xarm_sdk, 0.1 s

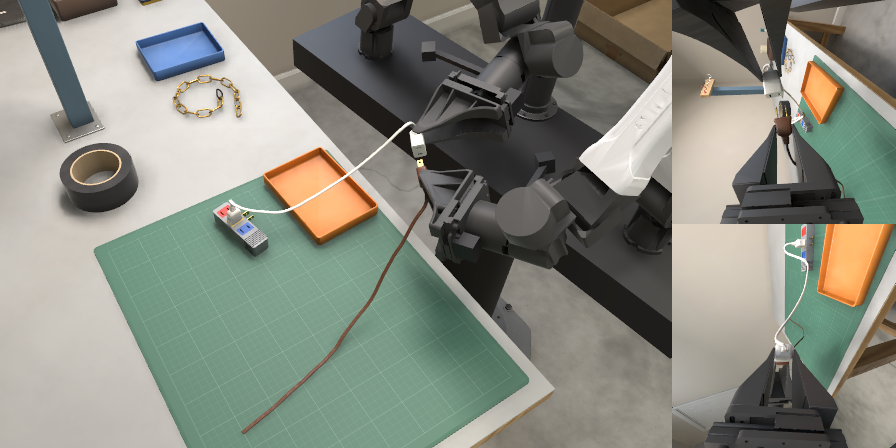R 259 11 173, 94 12 -33, -34 14 -93, 24. L 312 79 164, 25 -93 -25, -19 21 -96, 21. Camera 787 445 783, -41 -48 -77, -77 64 1
right.set_servo_cartesian([258.8, 10.6, 173.4, -109.4, 10.0, -86.0])
right.set_gripper_position(267)
left.set_servo_cartesian([311.6, 79.1, 163.9, -104.8, -7.2, -163.1])
left.set_gripper_position(238)

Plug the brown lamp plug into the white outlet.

right.set_servo_cartesian([257.1, 9.7, 175.1, -109.6, 10.7, -86.8])
right.set_gripper_position(154)
left.set_servo_cartesian([308.6, 76.0, 163.0, -105.0, -6.8, -163.4])
left.set_gripper_position(124)
